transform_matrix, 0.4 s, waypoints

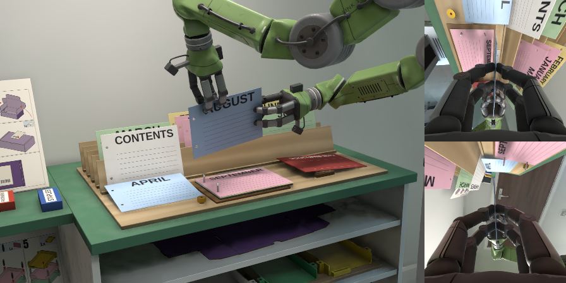R 445 160 990, -1 99 -14, -98 -3 -19, 0, tips 18 -5 145, 18 5 146, -18 6 146, -18 -4 146. L 431 295 1033, 22 -26 -94, 97 5 22, 0, tips 18 6 146, 18 -6 146, -18 -6 146, -18 6 146. Base. Camera -649 799 1257, 88 -41 -25, -43 -90 -3
right matrix: 0.190 -0.982 -0.005 0.445 -0.135 -0.032 0.990 0.160 -0.973 -0.187 -0.139 0.990; gripper: 0.000; thumb: 0.018 -0.005 0.145; index: 0.018 0.005 0.146; middle: -0.018 0.006 0.146; ring: -0.018 -0.004 0.146
left matrix: 0.014 0.974 0.224 0.431 0.966 0.045 -0.256 0.295 -0.259 0.220 -0.940 1.033; gripper: 0.000; thumb: 0.018 0.006 0.146; index: 0.018 -0.006 0.146; middle: -0.018 -0.006 0.146; ring: -0.018 0.006 0.146
base: 0.000 0.000 0.000

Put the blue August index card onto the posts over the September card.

right matrix: 0.189 -0.982 -0.005 0.445 -0.135 -0.031 0.990 0.159 -0.973 -0.187 -0.139 0.990; thumb: 0.018 0.025 0.124; index: 0.018 -0.037 0.110; middle: -0.018 -0.038 0.110; ring: -0.018 0.039 0.109
left matrix: 0.014 0.974 0.224 0.430 0.966 0.045 -0.253 0.295 -0.257 0.220 -0.941 1.033; gripper: 0.004; thumb: 0.018 0.012 0.146; index: 0.018 -0.012 0.146; middle: -0.018 -0.013 0.145; ring: -0.018 0.012 0.145
